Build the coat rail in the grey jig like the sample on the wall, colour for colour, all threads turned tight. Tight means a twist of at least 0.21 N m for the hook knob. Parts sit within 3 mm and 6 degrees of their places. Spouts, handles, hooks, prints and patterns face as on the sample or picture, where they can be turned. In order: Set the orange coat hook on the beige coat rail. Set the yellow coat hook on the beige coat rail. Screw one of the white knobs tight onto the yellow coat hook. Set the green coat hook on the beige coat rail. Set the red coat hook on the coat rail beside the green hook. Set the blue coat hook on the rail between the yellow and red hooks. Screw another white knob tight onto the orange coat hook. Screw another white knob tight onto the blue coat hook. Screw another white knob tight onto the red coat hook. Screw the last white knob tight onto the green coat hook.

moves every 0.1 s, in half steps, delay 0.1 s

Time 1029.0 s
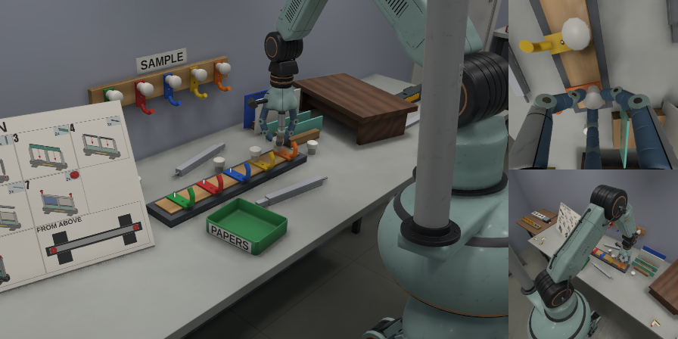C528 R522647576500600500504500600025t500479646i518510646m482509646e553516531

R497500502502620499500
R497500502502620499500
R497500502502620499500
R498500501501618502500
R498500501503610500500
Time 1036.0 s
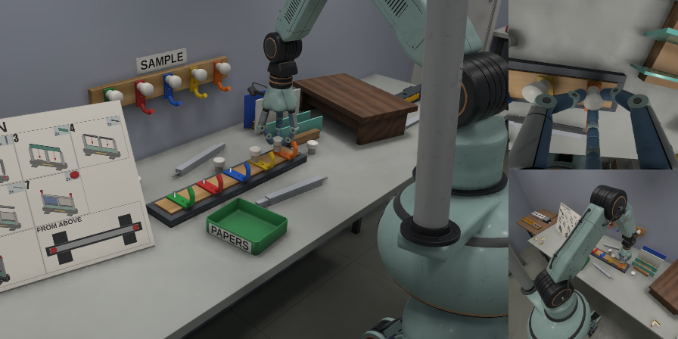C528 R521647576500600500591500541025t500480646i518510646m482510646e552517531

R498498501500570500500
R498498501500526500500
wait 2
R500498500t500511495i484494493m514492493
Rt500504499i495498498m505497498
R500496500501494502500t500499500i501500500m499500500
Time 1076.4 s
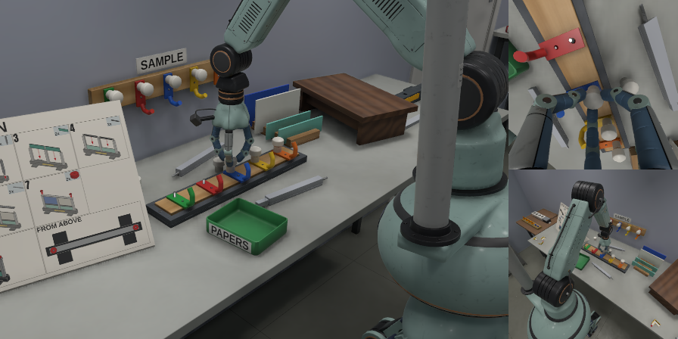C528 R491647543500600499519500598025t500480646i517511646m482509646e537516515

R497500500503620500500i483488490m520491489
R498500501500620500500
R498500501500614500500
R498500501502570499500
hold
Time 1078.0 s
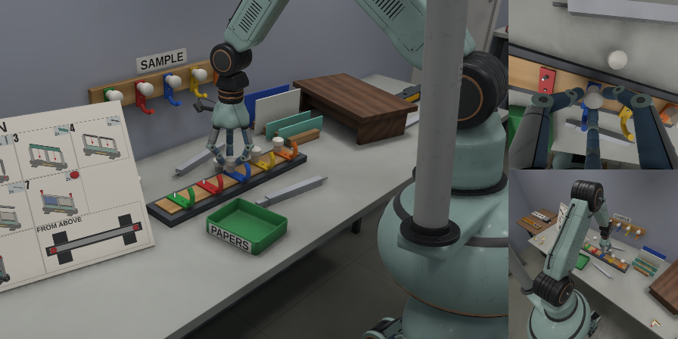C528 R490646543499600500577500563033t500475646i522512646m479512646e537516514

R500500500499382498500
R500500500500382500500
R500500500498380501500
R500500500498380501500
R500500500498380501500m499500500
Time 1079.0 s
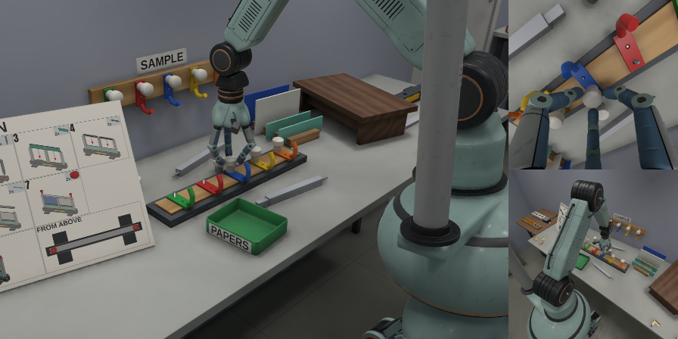C528 R490646543500600500403500524036t500474646i523513646m478513646e537516514

R500500500499380498500
R500500500497382500500
R500500500498382501500
R500500500500382500500
R500500500500380500500
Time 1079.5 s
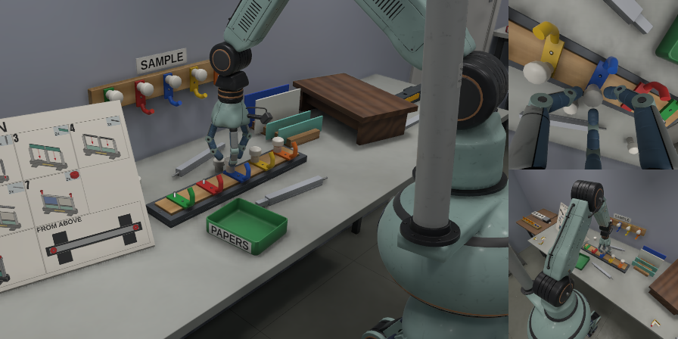C528 R490646543500600500435500424037t500473647i523513647m477513646e537516514

R500500500498380501500
R500500500498382501500
R500500500500382500500
R500502500500382500500
R500504500498390501500
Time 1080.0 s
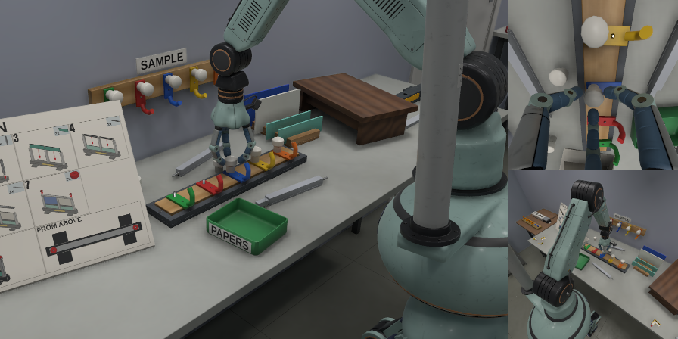C528 R490646543500600500540500408037t500473647i523513647m477513646e537516514

R500504500498432501500
R500502500500476500500
R500500500
hold
Rt500506500i496497500m504498500
hold
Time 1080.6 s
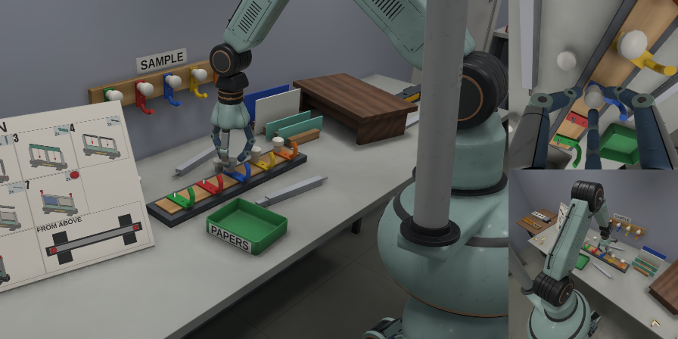C528 R490647543500600500574500432037t500473647i523513647m477513646e537516514

R500502500t500506500i496498500m504498500
R500502500500504500500t500506500i500501500m504498500
R500502500500512500500t500501500m504498500
R500502500500536500500t500506497i492495497m507496497
R502502499500564500500t500512494i483490492m513491492
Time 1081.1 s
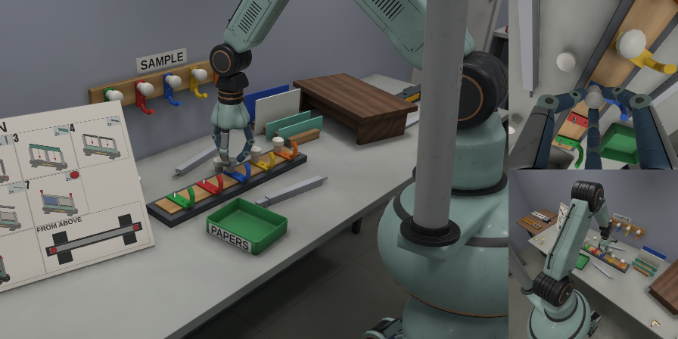C528 R490647543500600500571500429028t500480648i521512647m482511647e537516514

R502502499502590499500t500515493i480489490m516489491
R500502500502608499500t500512494i484492492m512492493
R500502500500618500500t500513494i484492492m513492493
R500502500500622500500t500514494i482491491m515490492
R500500500502620499500t500516492i480490489m517489490
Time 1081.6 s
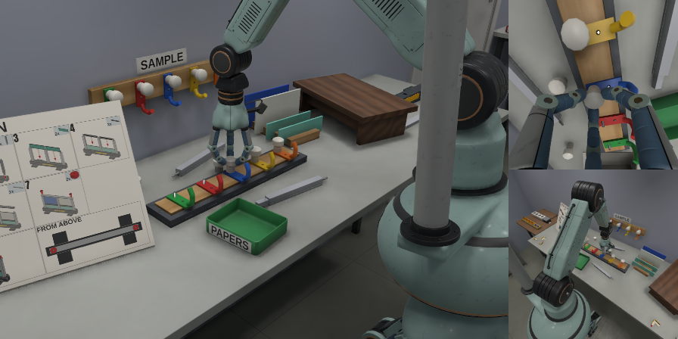C528 R490647543500600500493500400025t500480646i519510646m483510646e537516514

R499500498502622499500t500517492i479489489m518489490
R499502498500620500500
R499500498500620500500
R499500498500618500500
R497502500502620499500
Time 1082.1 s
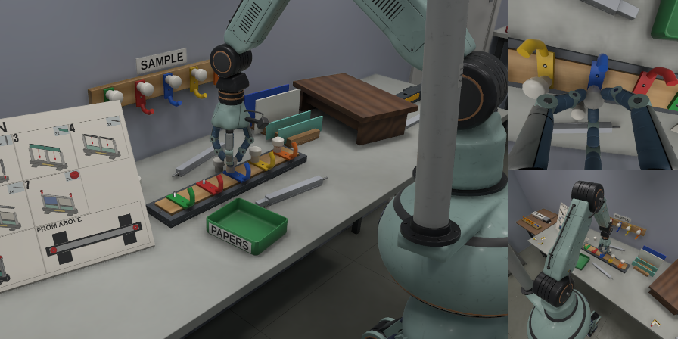C528 R491647543500600500407500463025t500480647i519510646m483510646e537516515

R497502500502620499500
R497500500501620502500
R497500500501620502500
R497502500500618500500
R496502501502620499500
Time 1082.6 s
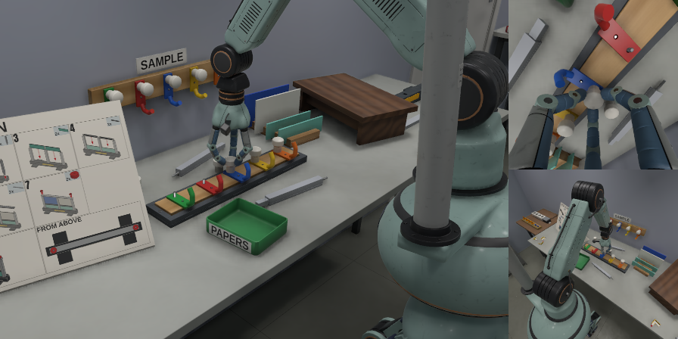C528 R491647543500600500426500568025t500480647i518510646m482510646e537516515

R496500501502622499500
R496500501501620502500
R497502502501618502500
R498502501502622499500
R498502501502622499500
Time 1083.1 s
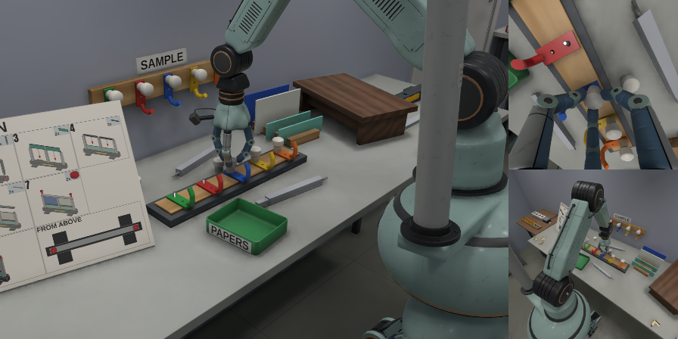C528 R491647543500600500528500596025t500480646i518511646m482510646e537516515

R498502501503620500500
R498502501503612500500
R498502501500568500500i481488490m519489489
R498502501500526500500
hold
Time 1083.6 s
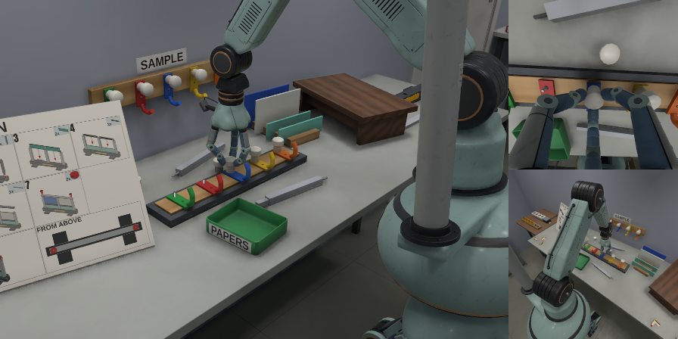C528 R491647543500600500595500531025t500481646i518511646m482510646e537516514

R498502501500500500500
Rt500512494i485491492m515492492
R500500503t500504498i495497498m505497498
Rt500499500i501500500m499500500
R498498501500494500500t500497500i503501500m498501500
R498498501500482500500t500496500i504502500m496502500
R500496500500456500500
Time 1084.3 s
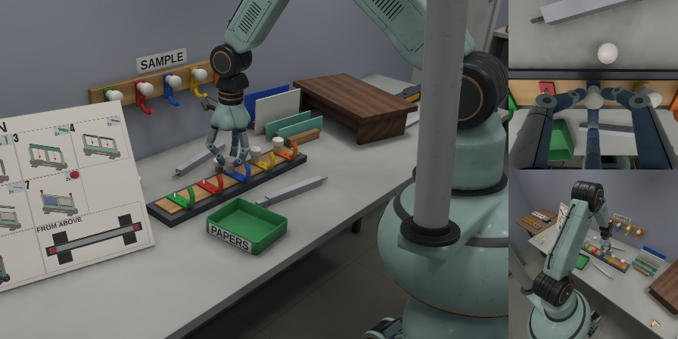C528 R490647543500600500595500530029t500478647i520512647m480511647e537516514

R500496500500428500500i501501500
R500498500498404501500t500498500
R500500500498390501500
R500500500498382501500
R500500500498384501500
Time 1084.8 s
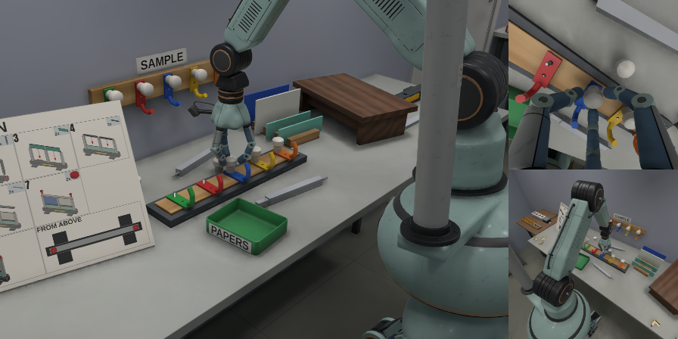C528 R490646543500600500552500585036t500474647i523513647m477513647e537516514

R500500500500382500500
R500500500500382500500
R500500500498382501500
R500500500498382501500m500501500
R500500500500380500500
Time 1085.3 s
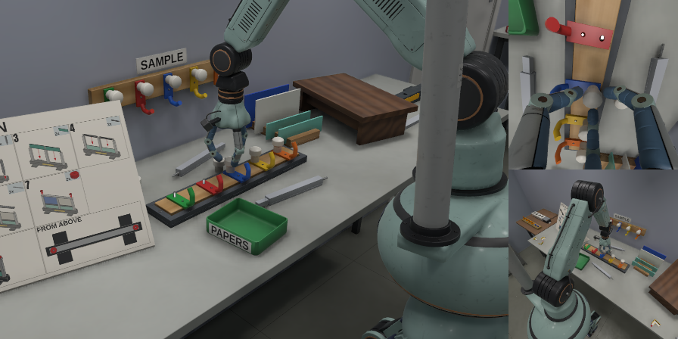C528 R490646543500600500448500585036t500474647i523513647m477513647e537516514

R500500500500380500500
R500500500499382498500
R500500500499382498500
R500500500498380501500
R500500500498382501500
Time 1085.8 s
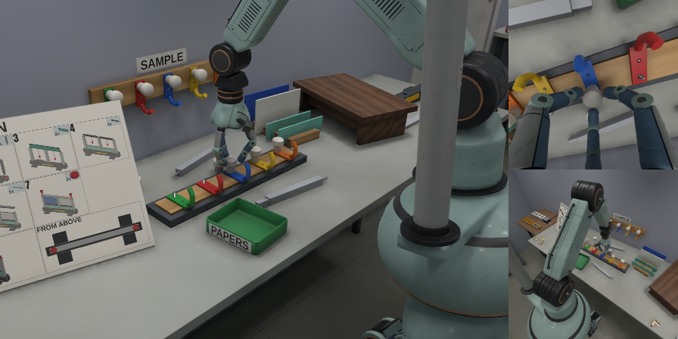C528 R490646543501600500400501491036t500474647i523513647m477514647e537516514

R500500500500382500500
R500500500500382500500
R500500500498380501500
R500500500498382501500
R500500500500382500500
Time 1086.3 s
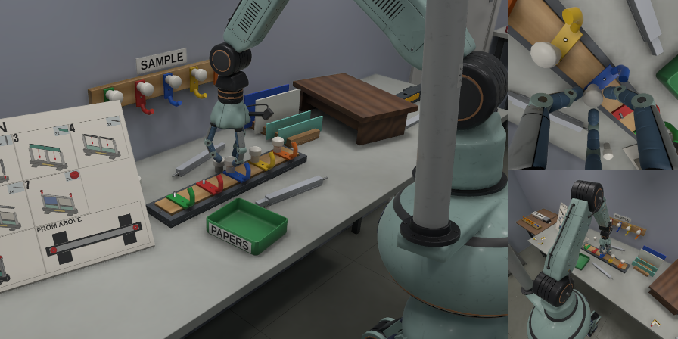C528 R490646543500600500454500411036t500474647i523513647m477514647e537516514

R500500500500382500500
R500502500500382500500
R500504500498390501500
R500504500498430501500
R500502500500474500500
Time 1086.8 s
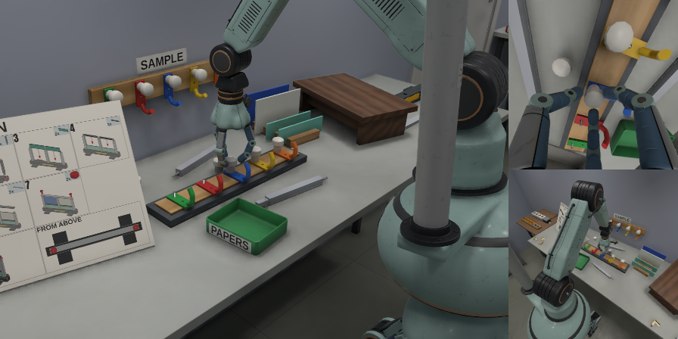C528 R490647543500600500565500424036t500474647i523513647m477514647e537516514

R500500500
hold
Rt500505500i496498500m504497500
hold
R500502500t500505500i496498500m504497500
